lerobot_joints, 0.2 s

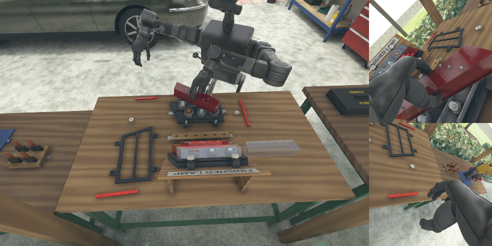R joints 140 79 -97 120 86 -90 48, 433 -358 208, -1 0 -100, 99 -14 -1, 55, tips 15 12 124, 23 81 125, 6 81 125, -10 41 66, -21 39 60. L joints 114 23 -89 122 53 -91 93, 482 -1 134, 24 -4 -97, -96 10 -24, 54, tips 17 -13 124, 22 -81 125, 7 -81 125, -10 -43 56, -22 -42 50. Torso joints 175. Base. Camera 1151 280 783, -56 -29 -77, -46 89 -1
{"right_j1.pos": 140.2, "right_j2.pos": 79.0, "right_j3.pos": -97.1, "right_j4.pos": 120.3, "right_j5.pos": 85.5, "right_j6.pos": -90.1, "right_j7.pos": 47.7, "right_grip.pos": 57, "right_thumb_x.pos": 15.3, "right_thumb_y.pos": 11.8, "right_thumb_z.pos": 124.2, "right_index_x.pos": 23.4, "right_index_y.pos": 81.4, "right_index_z.pos": 125.4, "right_middle_x.pos": 6.4, "right_middle_y.pos": 81.4, "right_middle_z.pos": 125.0, "right_ring_x.pos": -10.3, "right_ring_y.pos": 40.7, "right_ring_z.pos": 66.3, "right_little_x.pos": -21.5, "right_little_y.pos": 38.8, "right_little_z.pos": 59.8, "left_j1.pos": 114.0, "left_j2.pos": 23.3, "left_j3.pos": -89.1, "left_j4.pos": 121.9, "left_j5.pos": 53.1, "left_j6.pos": -90.7, "left_j7.pos": 93.2, "left_grip.pos": 56, "left_thumb_x.pos": 16.6, "left_thumb_y.pos": -12.6, "left_thumb_z.pos": 124.5, "left_index_x.pos": 22.3, "left_index_y.pos": -81.4, "left_index_z.pos": 125.3, "left_middle_x.pos": 6.9, "left_middle_y.pos": -80.9, "left_middle_z.pos": 125.5, "left_ring_x.pos": -9.9, "left_ring_y.pos": -42.6, "left_ring_z.pos": 55.7, "left_little_x.pos": -21.8, "left_little_y.pos": -41.6, "left_little_z.pos": 50.4, "t1.pos": 175.5, "forward.pos": 0.0, "left.pos": 0.0, "turn_left.pos": 0.0}

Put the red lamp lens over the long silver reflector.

{"right_j1.pos": 140.2, "right_j2.pos": 79.0, "right_j3.pos": -97.0, "right_j4.pos": 120.3, "right_j5.pos": 85.6, "right_j6.pos": -90.1, "right_j7.pos": 47.8, "right_grip.pos": 57, "right_thumb_x.pos": 15.3, "right_thumb_y.pos": 11.9, "right_thumb_z.pos": 124.2, "right_index_x.pos": 23.5, "right_index_y.pos": 82.0, "right_index_z.pos": 125.4, "right_middle_x.pos": 6.3, "right_middle_y.pos": 81.6, "right_middle_z.pos": 125.0, "right_ring_x.pos": -10.4, "right_ring_y.pos": 40.6, "right_ring_z.pos": 65.7, "right_little_x.pos": -21.2, "right_little_y.pos": 38.8, "right_little_z.pos": 60.0, "left_j1.pos": 117.2, "left_j2.pos": 14.1, "left_j3.pos": -92.1, "left_j4.pos": 118.3, "left_j5.pos": 59.1, "left_j6.pos": -104.0, "left_j7.pos": 110.1, "left_grip.pos": 41, "left_thumb_x.pos": 17.6, "left_thumb_y.pos": -31.4, "left_thumb_z.pos": 121.5, "left_index_x.pos": 20.9, "left_index_y.pos": -72.4, "left_index_z.pos": 124.7, "left_middle_x.pos": 6.9, "left_middle_y.pos": -72.8, "left_middle_z.pos": 124.1, "left_ring_x.pos": -10.3, "left_ring_y.pos": -42.2, "left_ring_z.pos": 56.2, "left_little_x.pos": -21.1, "left_little_y.pos": -40.8, "left_little_z.pos": 51.0, "t1.pos": 175.5, "forward.pos": 0.0, "left.pos": -0.3, "turn_left.pos": 0.0}
